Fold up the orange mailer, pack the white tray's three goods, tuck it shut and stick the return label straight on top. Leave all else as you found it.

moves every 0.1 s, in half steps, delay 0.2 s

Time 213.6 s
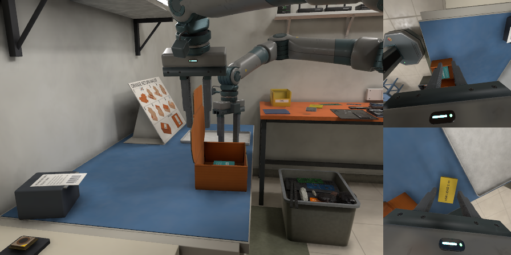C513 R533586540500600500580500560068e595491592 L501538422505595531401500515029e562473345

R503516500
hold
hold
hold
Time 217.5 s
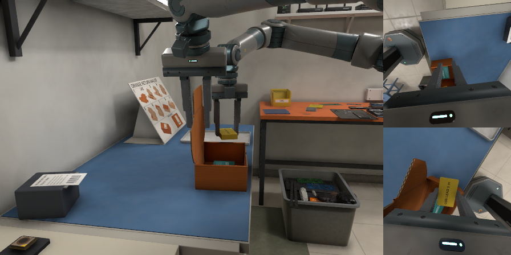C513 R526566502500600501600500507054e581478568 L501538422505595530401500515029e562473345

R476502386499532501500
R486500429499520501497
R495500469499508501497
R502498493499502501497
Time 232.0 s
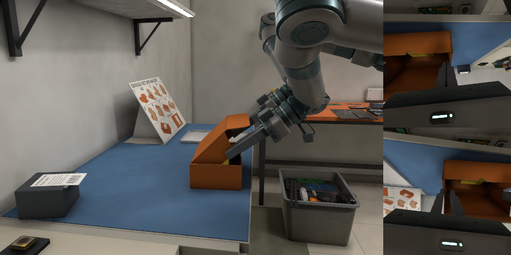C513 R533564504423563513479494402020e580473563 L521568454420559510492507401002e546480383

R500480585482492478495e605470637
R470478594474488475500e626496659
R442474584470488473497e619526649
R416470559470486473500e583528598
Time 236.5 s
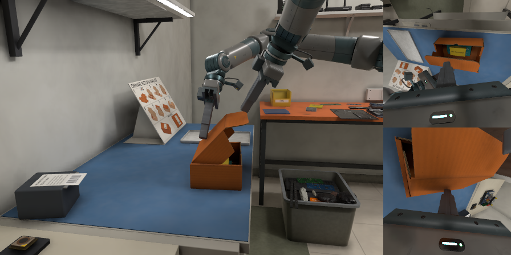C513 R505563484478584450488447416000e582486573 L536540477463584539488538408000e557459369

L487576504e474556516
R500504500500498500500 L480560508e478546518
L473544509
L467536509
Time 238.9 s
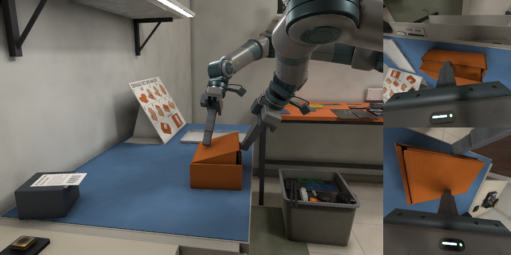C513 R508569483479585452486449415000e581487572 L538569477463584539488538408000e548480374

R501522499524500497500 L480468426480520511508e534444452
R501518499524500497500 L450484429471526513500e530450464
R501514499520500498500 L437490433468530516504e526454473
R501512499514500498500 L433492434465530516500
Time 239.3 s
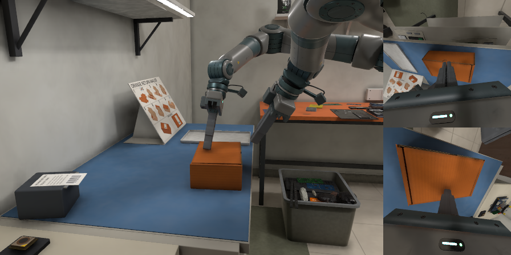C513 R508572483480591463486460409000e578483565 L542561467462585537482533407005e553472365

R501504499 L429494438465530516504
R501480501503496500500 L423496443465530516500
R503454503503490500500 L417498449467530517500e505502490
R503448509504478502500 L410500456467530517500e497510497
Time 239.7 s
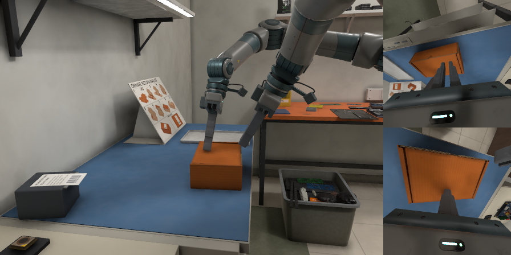C513 R508573483482594472485469406000e576480559 L531560456460587528464513408012e557464361

R505458514508466503500 L405502463467530517505e490520504
R506474519510456502500 L398504469467530517500
R506486521511452503500 L393508476467530517503e481524526
R506488521510452502500 L389510478467532517500
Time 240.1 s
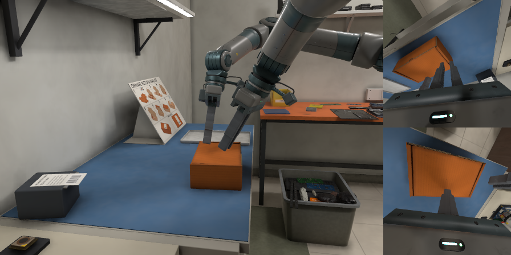C513 R508567484484595473495472404000e577477560 L516560448456588519449492415017e558464360

R506490521511452503500 L388510479467532517503e478530532
R506488521511452503500 L388508479465532519500e476532533
R506488521511452503500 L389508480465530519503e473546530
R506490521513452502500 L387508482467530517500e475546532
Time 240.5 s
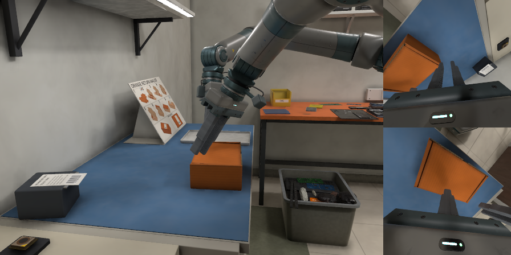C513 R509565487490596475522478405000e577479560 L498562444451587510436472429023e555468364

R506490521513452502500 L387508482467530517503e477538537
R506488521513450502500 L386508480468530519500e479532542
R506488521511450503500 L387506482468532519503e477544537
R505488523511452503500 L387506482468532519500e478552535
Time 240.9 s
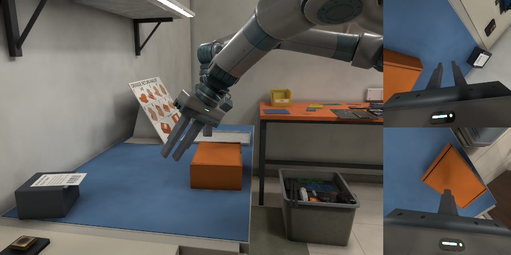C513 R509563491495598480548484413000e576480559 L479564441445583503428454448029e551474369

R505490523511452503500 L387506482467532517503e479548542
R503488521513452502500 L383510480467530517500e480544552
R503488521513452502500 L379514479468528519500e480554552
R503488521513452502500 L386522477474524516500e480566549
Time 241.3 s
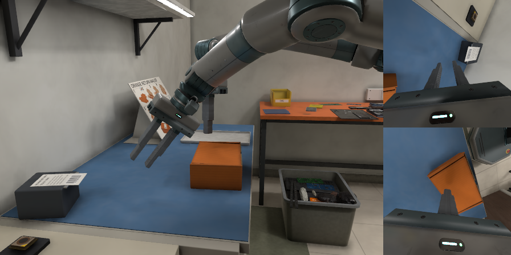C513 R510562494498599485570490429000e576479559 L460566438437578499426440471035e548480374

R505488523511452503500 L398530475481518512500e484568545
R505488523510452502500 L424526480488512508500
R503488524511452503500 L452518487
R503488524513452502500 L477506496
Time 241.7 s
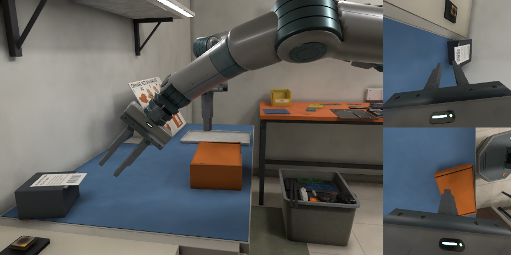C513 R510560498500600492587496451000e575479557 L440569434431573496428431492035e545488382

R503488521513454502500
R504490516508466500500
R503494509 L501498499
hold
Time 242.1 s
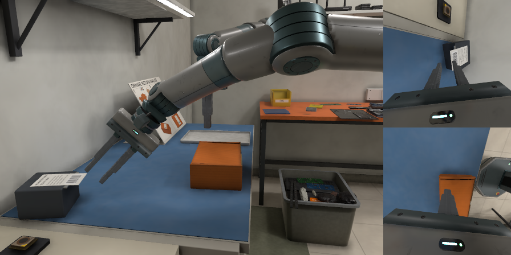C513 R510558502500600498597499477000e575478557 L434572432430571496429430496035e544493385

L503498500
hold
hold
hold
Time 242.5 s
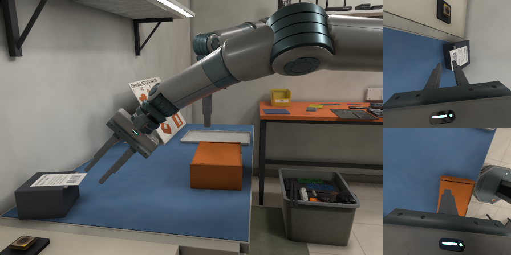C513 R510558503501600500599499485000e575478556 L434572432430571496429430496035e544493385

hold
L504496502
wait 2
L473504498499502501500
L445510497
L432512495
L441506498499502501497
L462496497
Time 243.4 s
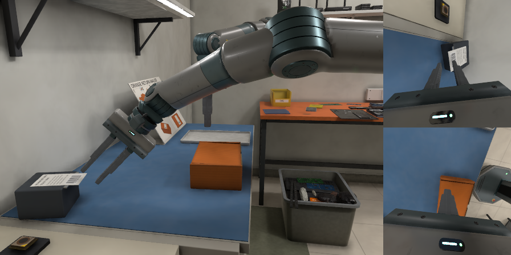C513 R510558503500600500599500485000e575478556 L430573431430571496429429496035e543495388

L482486498500500503490
L494476500
L501472499501500501490
L504472502
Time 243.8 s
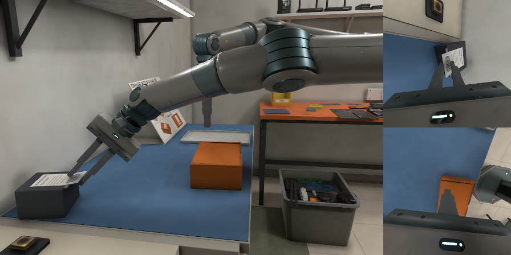C513 R510558503501600500599499485000e575478556 L421573431429571496429429497022e543502395

L506476500
L506482500
hold
hold
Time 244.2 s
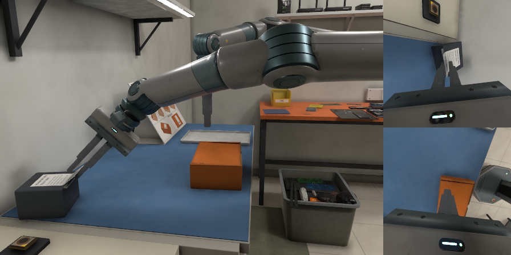C513 R510558503501600500599499485000e575478556 L421569431429570497430429497012e543499395

L506498500500500500488
hold
hold
L503496500
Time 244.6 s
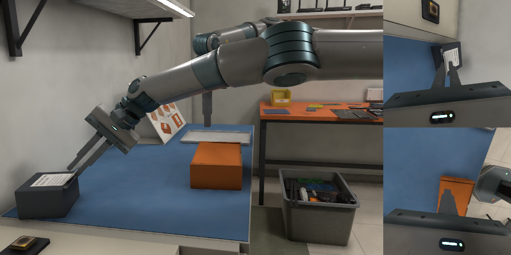C513 R510558503501600500599499485000e575478556 L421568431429570497430429497005e543499394

hold
hold
L497482500
L492466500
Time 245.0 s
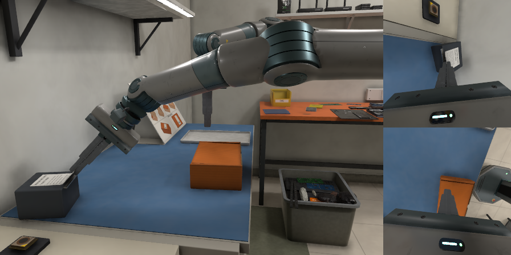C513 R510558503501600500599499485000e575478556 L422568431429571497429429497000e543499394

L483438499
L477420499
L496402504499502501500
L524394508499504501500
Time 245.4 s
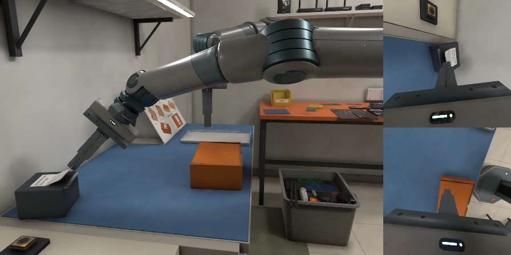C513 R510558503501600500599499485000e575478556 L420564431429571497429429497000e543497395

L560412512
L587440512500504500500e521418426
L610470515500506500500
L624486516
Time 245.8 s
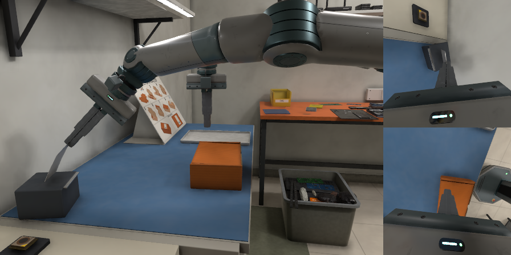C513 R510558503501600500599499485000e575478556 L421549432429570497430429498000e544488392

L631496517501506499500
L637498518
L637500518500506497500
L638498519e524466453
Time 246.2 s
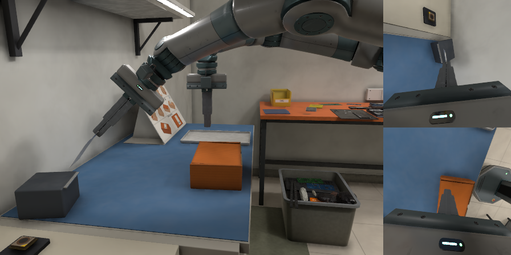C513 R510558503501600500599499485000e575478556 L440545435428570499430428500000e548475378

L638500519500504497500e523468463
L637500521500504497500e520472468
L635500519499504499500e518476472
L635500519499504499500e515480478
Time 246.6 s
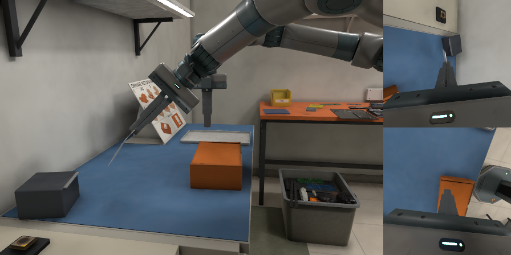C513 R510558503501600500599499485000e575478556 L462545438429570502430429502000e553469368

L635498519500506500500e513482485
L637498521e510482490
L635498519499504499500e507482496
L635500519500504497500e504484507
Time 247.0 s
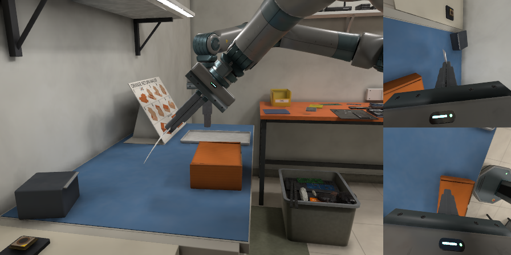C513 R510558503501600500599499485000e575478556 L484545441429570504430429504000e556465363

L633500526499506499500e499484520
L632500533e493484537
L614506555499506499500e483488567
L586510584499506499500e474492598
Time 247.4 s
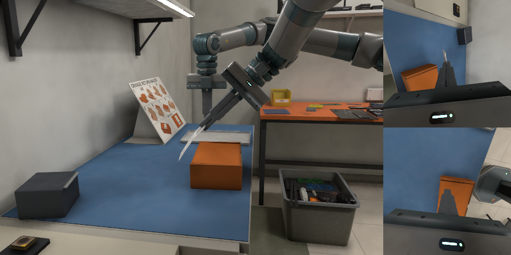C513 R510558503501600500599499485000e575478556 L506544444429570506430429506000e558461363

L550516609499506499500e469502619
L517518624e468510628
L494518626501504499500e474516619
L486516617501504499500
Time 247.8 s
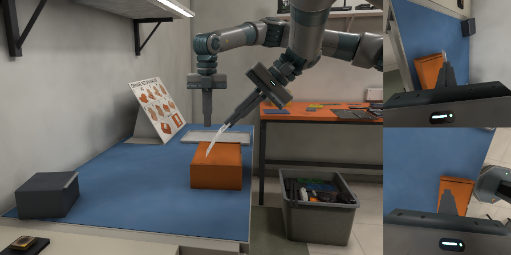C513 R510558502501600500599499485000e575478556 L521546456429570508430429509000e554459377

L487510594
L491508566500504500500
L496504537
L499500517
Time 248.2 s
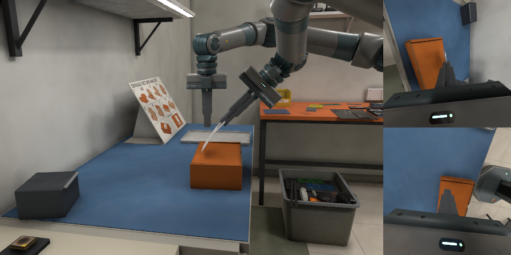C513 R510558503501600500599499485000e575478556 L519549475430571509430429510000e551462396

L503498506501502501500
hold
hold
hold
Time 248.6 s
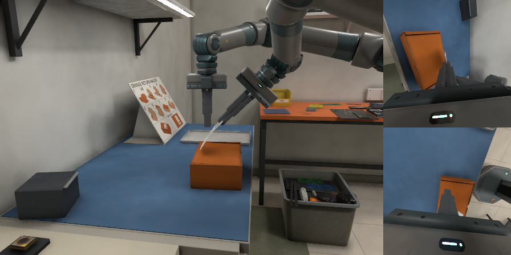C513 R510558503501600500599499485000e575478556 L518549480430571510430429511000e550463400

hold
hold
L501500499
L500500497
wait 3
